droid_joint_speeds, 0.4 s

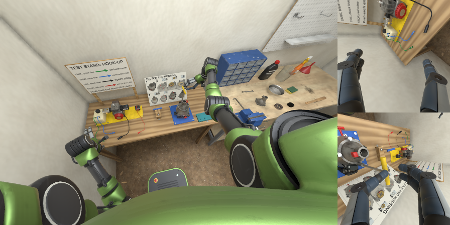R joints 18 49 48 13 -101 -107, 698 -289 1177, -1 81 -59, -1 59 81, 22, tips 0 -20 145, 12 19 147, -12 19 147. L joints 26 -15 135 0 -109 0, 425 384 1148, 69 33 -65, -58 -28 -76, 126, tips 0 75 145, 12 -74 147, -12 -74 147. Torso joints 842. Base. Head -12 58. Camera 102 -15 1833, 52 -11 -85, -21 -98 0

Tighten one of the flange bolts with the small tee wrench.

[-0.04, 0.01, -0.24, 0.00, 0.23, -0.07, 0.90, 0.000, 0.009, 0.000, 0.000, -0.013, 0.000, 0.000, -0.015, 0.000, 0.00, 0.00, 0.00, 0.00, 0.00, 0.00, 0.00, 0.000, 0.000, 0.000, 0.000, 0.000, 0.000, 0.000, 0.000, 0.000, 0.000, 0.000, 0.000, 0.000, 0.00, 0.00]
